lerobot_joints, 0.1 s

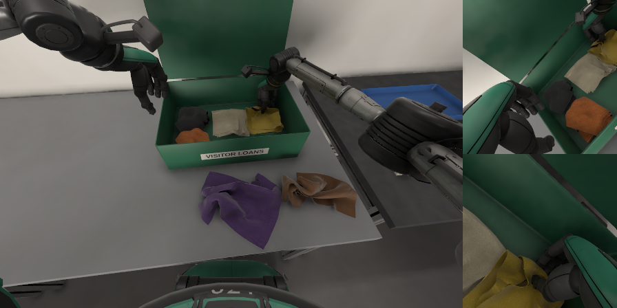R joints 80 16 -72 46 60 -65 22, 681 -121 23, -23 -3 -97, 96 13 -24, 0, tips 15 41 122, 21 57 125, 4 57 125, -13 52 122, -28 54 109. L joints 115 65 -96 127 71 -72 56, 478 172 220, 0 1 -100, -99 15 0, 43, tips 15 -18 125, 21 -76 126, 4 -76 126, -13 -77 122, -28 -79 109. Torso joints 231. Base. Head 0 46. Camera 139 1 473, 59 0 -81, 0 -100 0
{"right_j1.pos": 79.6, "right_j2.pos": 15.9, "right_j3.pos": -71.7, "right_j4.pos": 46.3, "right_j5.pos": 59.8, "right_j6.pos": -65.0, "right_j7.pos": 22.5, "right_grip.pos": 0, "right_thumb_x.pos": 14.8, "right_thumb_y.pos": 41.4, "right_thumb_z.pos": 122.5, "right_index_x.pos": 21.1, "right_index_y.pos": 56.5, "right_index_z.pos": 125.0, "right_middle_x.pos": 3.9, "right_middle_y.pos": 56.6, "right_middle_z.pos": 124.8, "right_ring_x.pos": -12.8, "right_ring_y.pos": 52.3, "right_ring_z.pos": 121.9, "right_little_x.pos": -27.7, "right_little_y.pos": 54.2, "right_little_z.pos": 109.5, "left_j1.pos": 115.4, "left_j2.pos": 65.2, "left_j3.pos": -96.3, "left_j4.pos": 126.6, "left_j5.pos": 70.8, "left_j6.pos": -71.6, "left_j7.pos": 56.5, "left_grip.pos": 45, "left_thumb_x.pos": 14.6, "left_thumb_y.pos": -17.7, "left_thumb_z.pos": 124.6, "left_index_x.pos": 20.9, "left_index_y.pos": -76.1, "left_index_z.pos": 125.5, "left_middle_x.pos": 3.5, "left_middle_y.pos": -76.1, "left_middle_z.pos": 125.7, "left_ring_x.pos": -12.6, "left_ring_y.pos": -76.7, "left_ring_z.pos": 121.6, "left_little_x.pos": -27.6, "left_little_y.pos": -78.6, "left_little_z.pos": 109.3, "t1.pos": 231.3, "forward.pos": 0.0, "left.pos": 0.0, "turn_left.pos": 0.0, "pan.pos": 0.0, "tilt.pos": 45.7}

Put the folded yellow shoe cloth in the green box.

{"right_j1.pos": 78.4, "right_j2.pos": 18.3, "right_j3.pos": -71.9, "right_j4.pos": 50.9, "right_j5.pos": 57.3, "right_j6.pos": -61.8, "right_j7.pos": 25.2, "right_grip.pos": 0, "right_thumb_x.pos": 16.3, "right_thumb_y.pos": 48.2, "right_thumb_z.pos": 119.9, "right_index_x.pos": 20.2, "right_index_y.pos": 50.8, "right_index_z.pos": 122.7, "right_middle_x.pos": 4.3, "right_middle_y.pos": 54.6, "right_middle_z.pos": 123.6, "right_ring_x.pos": -12.8, "right_ring_y.pos": 53.2, "right_ring_z.pos": 121.9, "right_little_x.pos": -27.7, "right_little_y.pos": 55.1, "right_little_z.pos": 109.5, "left_j1.pos": 115.4, "left_j2.pos": 65.3, "left_j3.pos": -96.3, "left_j4.pos": 126.6, "left_j5.pos": 70.8, "left_j6.pos": -71.5, "left_j7.pos": 56.4, "left_grip.pos": 45, "left_thumb_x.pos": 14.8, "left_thumb_y.pos": -17.5, "left_thumb_z.pos": 124.6, "left_index_x.pos": 20.9, "left_index_y.pos": -76.2, "left_index_z.pos": 125.5, "left_middle_x.pos": 3.6, "left_middle_y.pos": -75.4, "left_middle_z.pos": 125.6, "left_ring_x.pos": -12.6, "left_ring_y.pos": -76.8, "left_ring_z.pos": 121.6, "left_little_x.pos": -27.5, "left_little_y.pos": -78.0, "left_little_z.pos": 109.3, "t1.pos": 231.3, "forward.pos": 0.0, "left.pos": 0.0, "turn_left.pos": 0.0, "pan.pos": 0.0, "tilt.pos": 45.6}
